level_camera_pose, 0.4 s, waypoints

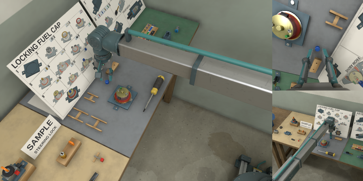R -131 783 633, 0 100 -2, -100 0 7, 27. Base. Camera 828, 1 81 58, 100 -1 0
R467696408500600498400500507027 B500500500

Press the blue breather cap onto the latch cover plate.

R467697408500600500400500506027
